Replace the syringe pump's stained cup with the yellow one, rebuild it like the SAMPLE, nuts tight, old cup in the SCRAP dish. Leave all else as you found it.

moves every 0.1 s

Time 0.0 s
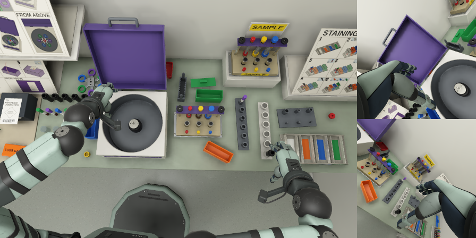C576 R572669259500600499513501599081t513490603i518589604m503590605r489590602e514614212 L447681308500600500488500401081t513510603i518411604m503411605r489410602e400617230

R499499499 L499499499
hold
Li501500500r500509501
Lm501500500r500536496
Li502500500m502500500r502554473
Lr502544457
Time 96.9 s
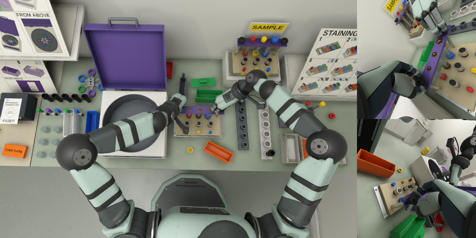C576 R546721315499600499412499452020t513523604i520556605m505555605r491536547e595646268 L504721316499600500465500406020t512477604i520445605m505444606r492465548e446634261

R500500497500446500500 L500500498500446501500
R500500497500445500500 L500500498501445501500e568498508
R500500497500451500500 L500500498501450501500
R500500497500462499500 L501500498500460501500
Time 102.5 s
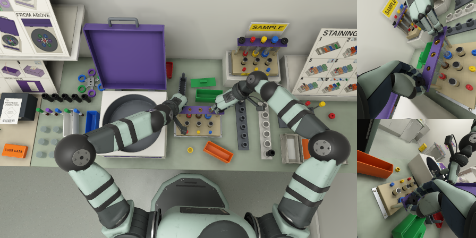C576 R546721315499600499409499458020t513523604i520555605m505555606r491536547e596646267 L504721316499600500459500409020t511477604i520446606m505444605r492465548e445634260

R500500498500446500500 L500500498500446501500t505487497m500509497
R500500498500446500500 L500500498501445501500e567496508
R500500498501449500500 L500500498501448501500
R500500498500458500500 L501500498501457501500
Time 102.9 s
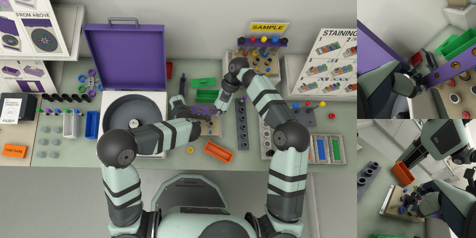C576 R546721315499600499467499406020t512523604i520555605m505555606r491536547e576652274 L504721316499600500535501406020t514477605i520445606m505445605r492464547e471631263

R500500498500471499500 L501500498500470501500t501487496i499510497
R500500498500486499500 L501500498500485500500
hold
hold
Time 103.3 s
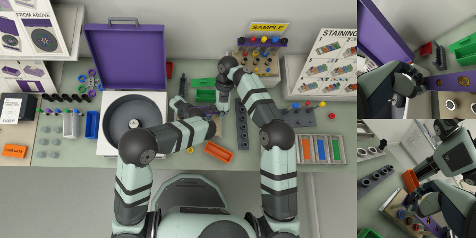C576 R546721315500600499493499400020t512523604i520555605m505555605r491536547e570654274 L504721316499600501560501420020t514477604i521445606m505445605r492464547e479633264

Rt499511497i499495499
Rt499508498i500496499m500494498
R500499498500503500500t499505499i500498500m500496499 L501500498499503500500t500492498i499506498m500505498
R500499498500509500500t500501500i500499500m500499500 L501500498499509500500t500499500i500501500m500501500
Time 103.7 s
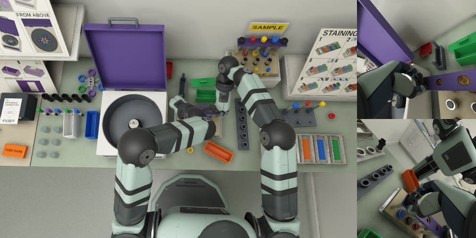C576 R546721315500600499490499401021t512522604i520556605m505555606r491536547e571654274 L504721316499600500557501418020t514477604i521445606m505445605r492464547e479633264

R500499498500520500500t501500500i500501500m500501500 L501499498499521500500t500501500i500499500m500499500
R500499498501537500500t501500500 L501500498499538500500
R500499499500550500500t501500500i500501500m500501500 L501500498499550500500t500501500i500499500m500499500
R500499499500554500500t501500500i499501500m500501500 L501499498499554499500t500501500
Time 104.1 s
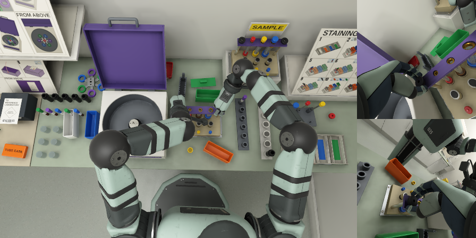C576 R546721315500600499436499423024t512521605i520557605m505557606r491536547e582650272 L504721316498600500502500400024t514479605i521443606m505442606r492464547e464630262

R500499499500553500500t500496500i500504500m500504500 L501499498499554499500t500504500i500497500m500497500e434515498
R500498499500553500500i500504500e548492481 L500499498500553499500t499504500i499495499m500496499r500501503
R500498499500553500500 L500499499500554499500r500502505
R501499499500553500500t501499500i500501500r500499504 L500499500500555500500i499498500r500502506
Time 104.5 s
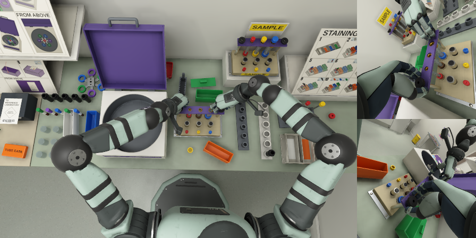C576 R546721315500600499400500492031t512517605i520561605m505561606r491536547e603645264 L504721316499600500430499429032t513482605i520438605m505438605r492466551e440637260

R500499499500555500500 L500499499500556500500m501500500r500501505
R500499500500556500500m500501499r500499504 L500499499500556500500t499500500m500501500
R500499500500555500500r500499505 L500500500500556500500r500500502
R500500499500555500500e492488495 L499500499499556500500
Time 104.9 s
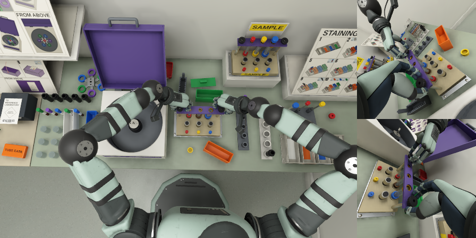C576 R546721315500600499427501568032t513517605i520561605m505561605r492534553e611641256 L504721316498600501400498504032t513483605i520438606m505439605r492466555e440642265

R499500499500555500500 L499500498499555500500
R499499500499556500500r500500502 L499500498499555500500
R499499500499556500500r500500501 L499500498499556500500
R499499500500555499500 L499499498498556500500
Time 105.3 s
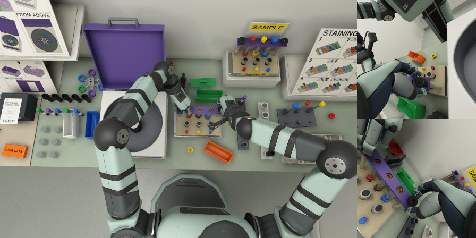C576 R546721315499600498501502600032t513517605i520561605m505562605r492534555e595633257 L504721316499600501436499577032t513483605i520438606m505439605r492466555e459646273

R499499500500554499500 L499499499499554500500
R500500499500549499500e445506512 L500499499499547500500
R500500498500540500500 L500499498499538501500
R500500498500523500500 L500500498500521501500
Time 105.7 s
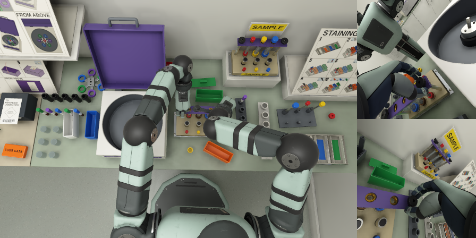C576 R546720315499600499561501579032t513517605i520561605m505562605r492534555e572633261 L504721316499600500495500600032t513483605i520438606m505439605r492466555e477652276

L500499498500507500500
L500499498
hold
Rt500502500i500498500m500499500 Lt500498500i500503500m500502500
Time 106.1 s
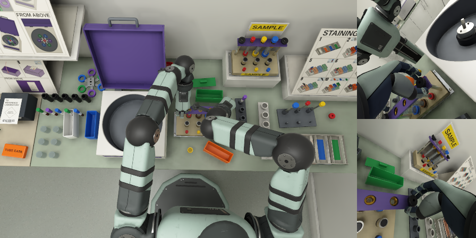C576 R546720315499600499563501578032t513517605i520561605m505562605r492534555e570633262 L504721316499600500498500600032t513483605i520439606m505439605r492466555e479652276

R500500500500499500500t500505500i500495500m500496500 L500500499500498500500t500495500i500506500m500505500
R500500500500498500500t500505500i500495500 L500500499500497500500t500495500i500507500
R500499499500497500500t500505500i500495500m501496500 L500499499500497500500t500495500i500507500m500505500
Rt500504500i500495500m501496500 L500499498500498500500t500501500i500507500m500505500
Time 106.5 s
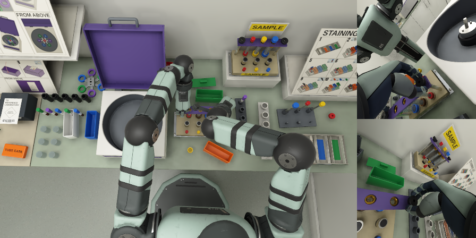C576 R546721315500600499561501579023t513522605i520556606m505558605r492534555e570633262 L504721316499600500494500600022t512479605i520445606m505444605r492466555e478652276

R500499498500498500500t500499500i500499500m500496500 L500499498501498500500t500501500i500502499m500503500
R500499499500496500500t500503499i499498499m500499500 L500499499501496500500t501493498i499504498m500502499
R500500499500490500500t500509498i499495499m500497499r500500499 L500500499500490500500t501486497i499506498m500503498r500500498
R500500498500481500500t501514496i499492498m500495498r500500497 L500500499500481500500t502483495i499508497m500505497
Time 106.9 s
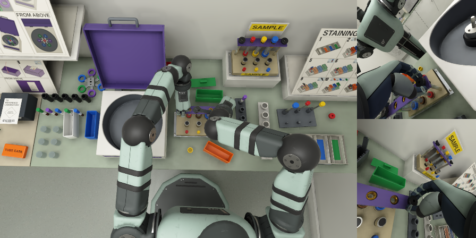C576 R546721315500600499551501586021t513522604i520555606m505556605r492534555e572633261 L504721316499600500483500599020t512478604i520446606m505445605r492466554e476651276

R500499498500465501500t500510497i499494498m500496498 L501499498501465500500t502485496r500500497
R500499499501451501500 L501499498501451500500i498509498m500506498
R500499498501446501500r500500498e566509492 L501499498501446500500r500500498
R500498498501445501500r500500498 L501498498501445500500r500500498
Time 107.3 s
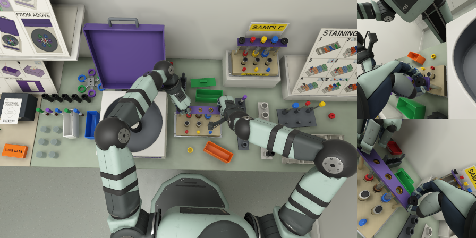C576 R546721315500600498483502599021t513523604i520555605m505557605r492534552e594632258 L504721316498600500422499563020t512478604i520447606m505445605r492466551e460646274

R500498499501444501500 L501499498501445500500e449493484
R500498499501444501500t501509498r500500498 L501499498501445500500t503485496r500500498
R500499499501444500500 L501499498501445500500
R500500499501444500500t502511498i499494499r500501498 L501499498501445500500i499507497r500499498
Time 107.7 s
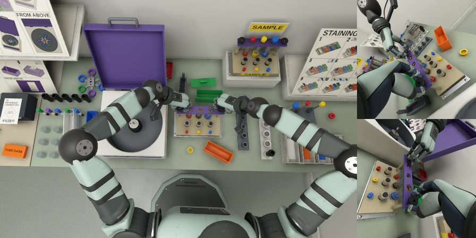C576 R546721315500600498416501554021t512523604i520555605m505556605r492534550e611641256 L504721316498600500401498485020t511479604i520447606m505445605r492466549e440643265

R500499500501444501500t502512497m500495498r500501498 L501499498501445500500
R500499499501444501500t502514496i499493498 L501499498501445500500e499490491
R500500499501444500500t501514496r500501498 L501500498501445500500t506484496r500499499
R500500499501444500500 L500500498501445501500
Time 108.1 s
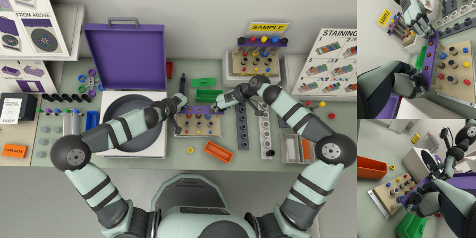C576 R546721315500600499404499473020t513523604i520555605m505556604r492535547e603645264 L504721316499600500445499417020t512477604i521446605m505444605r492465548e438638260

R500500498501445500500i499492498r500501499 L500500498500445501500
R500500498501446500500 L501500499500446501500t504486496i498509497r499499499e561485508
R500500498500446500500 L501500499501446501500
R499500498500447500500 L501500498501446501500
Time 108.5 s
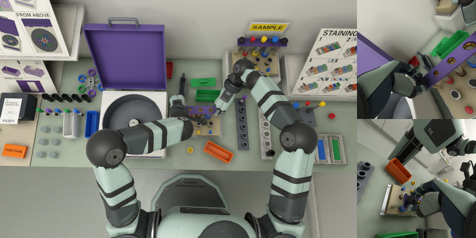C576 R546721315499600499453499411020t513523604i520555605m506556604r492536547e582650272 L503720316499600500521500402020t514477604i521445605m505445605r491464547e462631262

R499500498500455499500 L501500498501454501500
R500499498500467499500 L501500498501466501500t500486496i498510497
R500498498500482500500 L501499498500481500500e526504499
R499497498 L501498499
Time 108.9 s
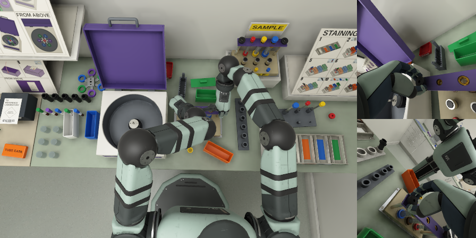C576 R546721315499600499493499400020t513523604i520555605m506556604r492536547e570653274 L504720316499600500560501420020t514477604i520445605m505445605r491464547e479632263

R500496498 L500496498
R500495498 L500496498
L500497499
hold
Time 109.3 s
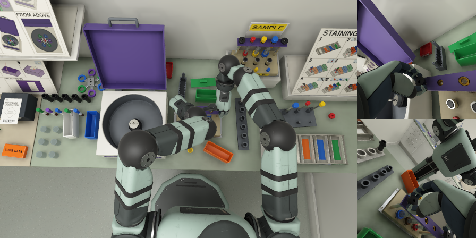C576 R546719315499600499493499400020t513523604i520555605m506556604r492536547e570653274 L504719316499600500559500420020t514477604i520445605m505445605r491464547e480631262

hold
hold
R500493498500504500500 L500493497500501500500
R500488496500510500500 L499488494500504500500
R500491489500520500500 L498492483501512500500
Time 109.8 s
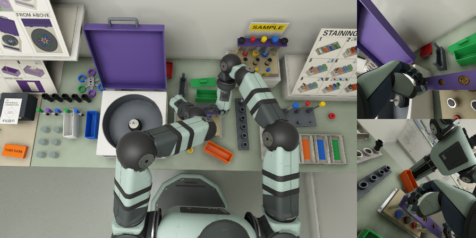C576 R546717315499600499486499401020t513523604i520555605m506556604r492536547e572651273 L504717315499600500557500418020t514477604i520445605m505445605r491464547e478629261

R500498484500530500500 L497503472501520500500
R500503484500535500500 L497515467500529500500
R500505486500536500500 L497526468500536499500
R500507489500536500500 L497536474499538499500
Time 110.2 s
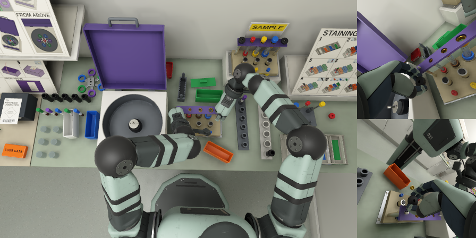C576 R546718309499600499441499419020t513523604i520555605m506556604r492536547e586643268 L503722303499600501520501402020t514477604i520445605m505445605r491464547e466627259

R499507490500537500500e540496487 L498542480499536499500
R499507490500537501500e541499485 L499544488500526499500
R501507490500536501500e537500484 L499542494500515499500
R501507491500536500500e532500484 L500531498
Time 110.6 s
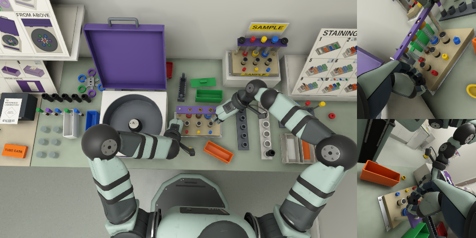C576 R546721305499600499407499463020t513523604i520555605m506556604r492536547e603642262 L502741297500600500480500402020t514477604i520445605m505445605r491464547e456639268

R500507491500536500500 L500518499500502500500t500487496
R500507491500536500500 L500508499
R500507492500536500500
R499507493500537500500
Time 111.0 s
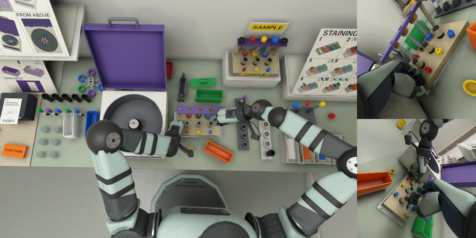C576 R547725301499600500401499516020t513523604i520555605m506556604r492536547e614641255 L502746297500600500478500402020t512477604i520446605m505445605r491464547e456643271

R499508493500537500500
R499510493500536500500
R499510493500536500500
R499511494500536500500
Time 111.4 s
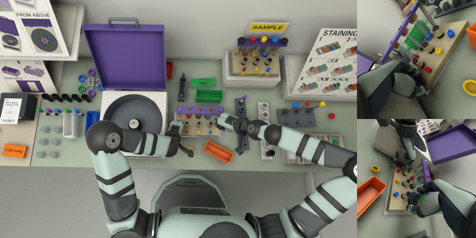C576 R547729298499600500424500565020t513523604i520555605m506556604r492536547e614639252 L503746297500600500478500402020t512478604i520446605m505445605r491464547e456643271

R499512494500537500500e474491512
R499514494499537500500 Lt502485496i499508498
R499517495499535500500
R499524497500525500500
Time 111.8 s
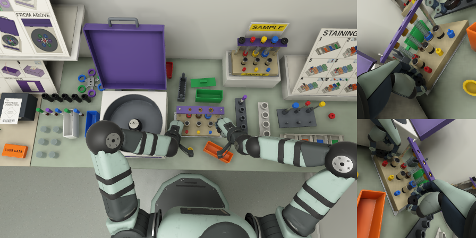C576 R547736296500600500468500595020t513523604i520555605m506556604r492536547e598635258 L502746297500600500478500402020t512478604i521446605m505445605r491464547e456643271

R499528498501514501500
R500524499500507501500
R501516499500502500500
R500507499
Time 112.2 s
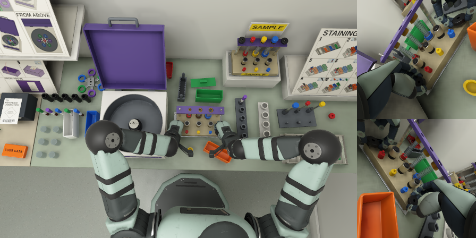C576 R547746296499600500481500598020t513523604i520555605m506556604r492536547e589640266 L502746297500600500478500402020t512478604i521446605m505445605r491464547e456643271

hold
hold
Rt501506499i499496499m500497499 Lt501493498i499504499m500503499
Rt500499500i500499500m500499500 Lt500501500i500501500m500501500
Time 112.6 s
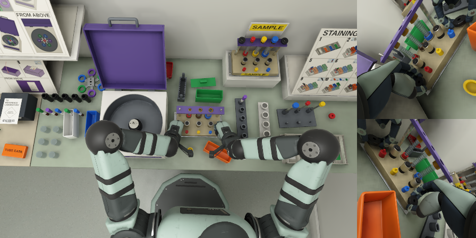C576 R546746296499600500481500598021t513523604i520555605m506556604r492536547e589640266 L502746297500600500478500402020t512478604i521446605m505445605r491464547e456643271

Ri500501500m500501500 Li500499500m500499500
hold
Rt500500499i500502500m500502500 Lt501500500i500498500m500498500
Rt500499500m500502500 Lt500501500i500498500m500498500
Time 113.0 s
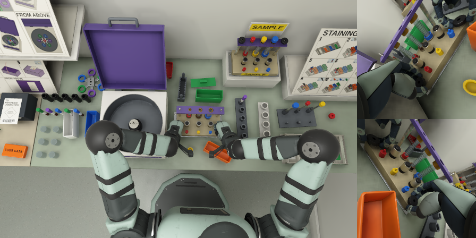C576 R546746296499600500481500598024t512521604i520557605m506558605r492536547e589640266 L502746297500600500478500402023t512480605i521445605m505443605r491464547e456643271

Rt500496500i500504500m500504500 Lt500504500i500493500m500495500
Rt500497500i500505500 Lt500508500i500487500m500492500r500501504
Rm500501500 Lt500509500i500484500m500490501r501502505
Ri500501500m500499500 Lt500505500i499486499m500491500r501502506
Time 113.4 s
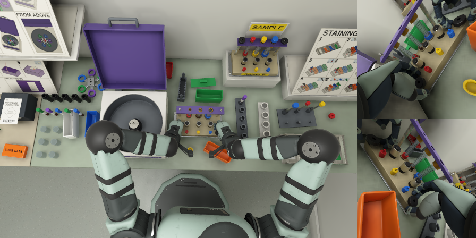C576 R546746296499600500481500598031t512518604i520561605m506561605r492536547e589640266 L502746297500600500478500402041t512488605i521432605m505436605r491465551e456643271

Ri500501500m500499500r500499502 Li498490499m500492500r500501504
Rr500499503 Li499500500r500500504
R500496499 L500496499i500505501m500496501
R500489499 L500489499
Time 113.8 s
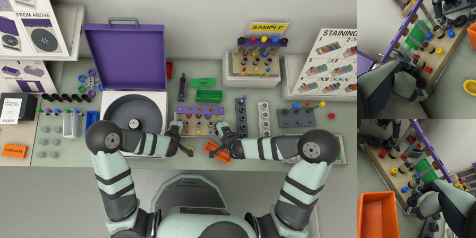C576 R546745296499600500481500598031t512518604i520562605m506560605r492535549e589640266 L502745297500600500478500402047t512488604i520430605m505429605r492466555e456643271

R500481499r500499503 L500478499m500502500
R501475498t500499501m500501501r500499504 L500467498501499500500i500502500m500504500
R506471498500499500500i500499500r500499504 L501458498501498500500i500501500
R513468500500497500500r500500503 L502452500500497500500
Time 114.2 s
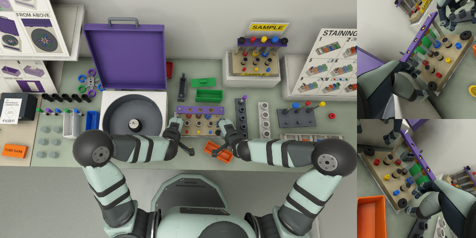C576 R548734296499600500480499598032t512517605i520562605m506561606r492534554e593633259 L502730297501600501480501402044t512488605i520433605m505432605r492466555e453633263

R522466502500494500500r500500502 L504449502500496500500
R529464503500492500500e553497463 L506449504500495500500e495478472
R534465503500491500500 L511452507500495500500e500483478
R537466503500491500500 L515456511500495500500e509486484
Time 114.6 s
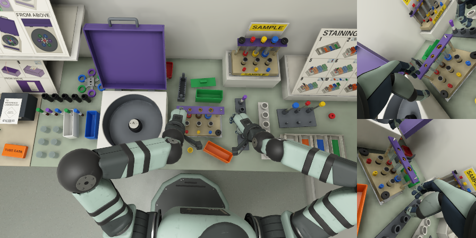C576 R561719297499600500468500595032t512517605i520561605m506561606r492534555e614630243 L506709300501600501487501401043t512488605i520433605m505433605r492466555e451623250

R536471503500492500500 L519467515500495501500e519491493
R532478503500493499500 L524482519500495500500
R524488503500495499500 L527501522500496500500
R515498502 L528518524500496500500
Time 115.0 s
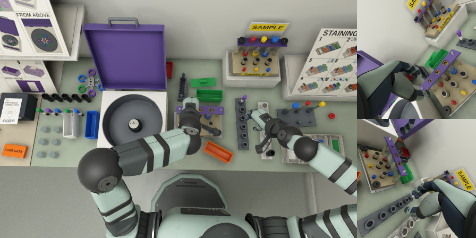C576 R574711299499600500460500592032t512517605i520561605m506561606r492534555e628635230 L517704309500600500494500400043t512488605i520433605m505433605r492466555e462621251

R508503501 L525529522500496500500
L520533517501496500500
L513529510501497499500
L505521503
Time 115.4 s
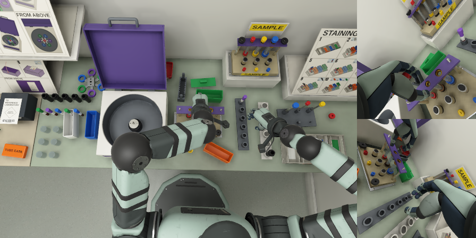C576 R575712299499600500460500592032t512517605i520561605m506561606r492534555e629636229 L525717316500600501499501400043t512488605i520433605m505433605r492466555e476629260

L500512500
L499505499
hold
hold
hold
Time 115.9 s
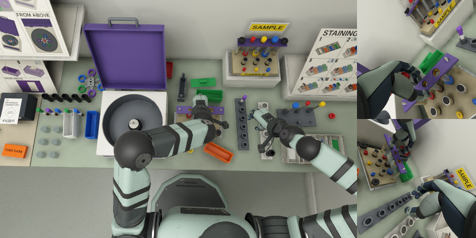C576 R575712299499600500460500592032t512517605i520561605m506561606r492534555e629636229 L525719316501600501499501400043t512488605i520433605m505433605r492466555e477631262

hold
hold
R498498499 L497499499
hold
hold
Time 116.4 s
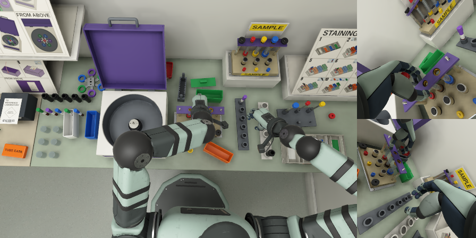C576 R575712299499600500460500592032t512517605i520561605m506561606r492534555e629636229 L525719316501600501499501400043t512488605i520433605m505433605r492466555e477631262

hold
L500502500
L500505500
L499508500
L499509499
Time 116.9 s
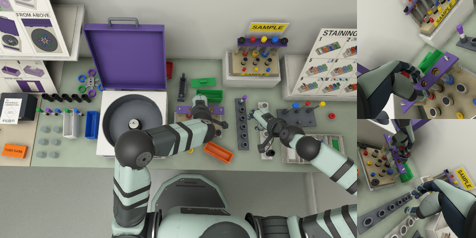C576 R575712299499600500460500592032t512517605i520561605m506561606r492534555e629636229 L525721316501600501499501400043t512488605i520433605m505433605r492466555e477632263

L499508499
L499507499500500500500
L499504499
L499501499
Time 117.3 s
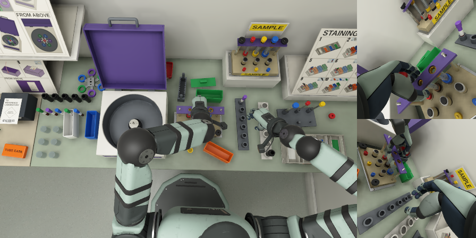C576 R575712299499600500460500592032t512517605i520561605m506561606r492534555e629636229 L525725316501600501499501400043t512488605i520433605m505433605r492466555e478633264

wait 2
Lt500497500i500503500m500504500
Lt500495500i500505500m500505500
Li500505500m500505500
Lt500496500i500505500m500505500
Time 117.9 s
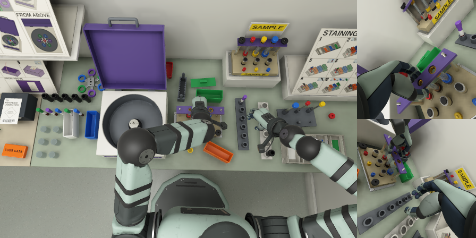C576 R575712299499600500460500592032t512517605i520561605m506561606r492534555e629636229 L525725316501600501499501400035t512485605i520437605m505437605r492466555e478633264

Lt500496500i500505500m500505500
Lt500496500i500505500m500505500
Lt500501500i500505500m500506500
Lt500496499i500502499m500502499
Lt501489498i499504499m500504498r500500498
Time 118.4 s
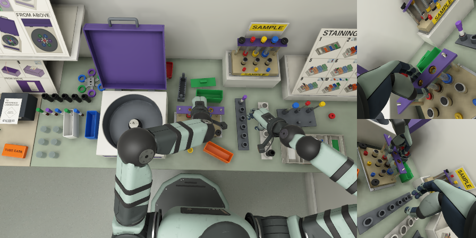C576 R575712299499600500460500592032t512517605i520561605m506561606r492534555e629636229 L525724316501600501499501400030t512484605i520442606m505442606r492466555e478633264

Lt502482496i499506498m500506497
L499497498t502482495i499508498m500508497r500500497
L499494499t502482496i499509498m499509497
L499491499t501483496r500500498
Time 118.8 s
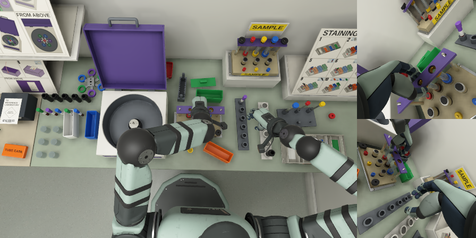C576 R575712299499600500460500592032t512517605i520561605m506561606r492534555e629636229 L525724316501600501499501400027t513481604i520441605m506441605r492466553e478633264

L499489499r500500498
L499487499r500500498
L499483499
L493481497r500500498
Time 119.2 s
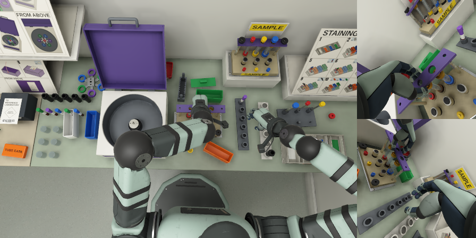C576 R575712299499600500460500592032t512517605i520561605m506561606r492534555e629636229 L525718316501600501499501400027t512481604i519442605m505442605r492466550e477630262

L483479495
L471480492
L459480488r500499498e460489487
R494497500 L452482486
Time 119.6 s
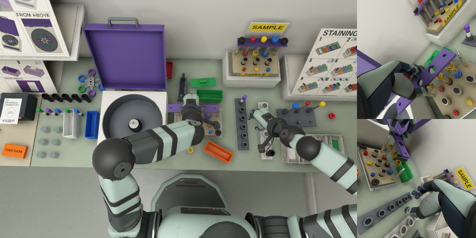C576 R575712299499600500460500592032t512517605i520561605m506561606r492534555e629636229 L513710313501600501499501400027t512481604i519442605m505442605r492466549e465625256

R488492503 L449485485499500500500
R478490506 L448487485
R466493510 L448489486
R458498513 L450493486
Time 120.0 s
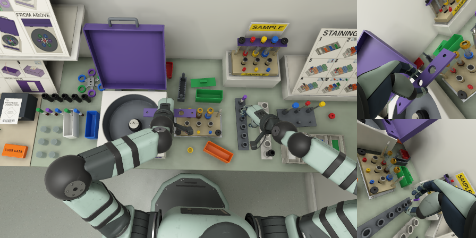C576 R566709302500600500460500592032t512517605i520561605m506561606r492534555e621631234 L491704307501600500499500400027t512481604i519442605m505442605r492465547e443623245

R453501515 L453497486
R452504516 L462501489e464514483
R452506515 L475505492e474515494
R454509515500499501500 L487506496e485512501
